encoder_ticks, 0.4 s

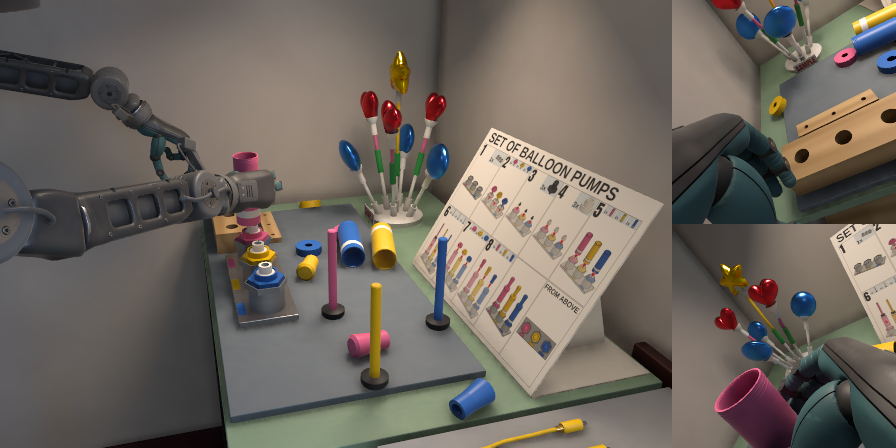R joints -3 21 -52 96 -6 -5 95, 362 112 941, 1 94 -34, 100 -1 0, 38, tips 16 20 124, 24 73 125, 7 73 125, -10 43 56. L joints -56 13 14 130 11 -40 14, 237 355 894, 0 0 -100, -98 -19 0, 32, tips 15 -23 124, 24 -70 126, 7 -70 125, -10 -40 66. Torso joints 531. Base. Camera 246 -913 1285, 25 89 -38, 96 -27 -1
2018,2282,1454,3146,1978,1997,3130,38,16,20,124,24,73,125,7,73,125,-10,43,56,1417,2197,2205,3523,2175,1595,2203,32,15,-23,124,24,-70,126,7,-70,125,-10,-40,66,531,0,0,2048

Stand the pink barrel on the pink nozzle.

2015,2271,1461,3134,1967,1968,3117,23,20,55,112,22,55,121,6,56,120,-10,43,56,1416,2197,2205,3524,2175,1596,2203,32,15,-23,124,24,-71,126,7,-71,125,-10,-40,66,532,0,0,2048
